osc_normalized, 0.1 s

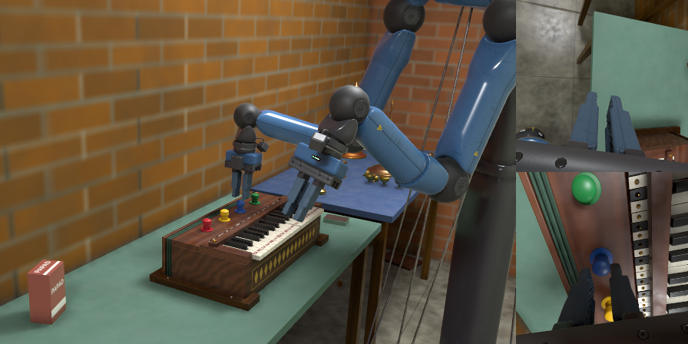R 521 -264 176, 6 6 -100, -71 71 0, 22. L 576 305 322, 46 8 -88, 58 -78 23, 15. Base. Camera 946 1241 677, -29 -92 -27, -96 29 4

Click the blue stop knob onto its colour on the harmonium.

[-0.002, 0.001, 0.012, -0.023, 0.025, -0.001, 1.00, 0.000, 0.000, 0.000, 0.000, 0.000, 0.000, 0.69, 0.000, 0.000, 0.000]
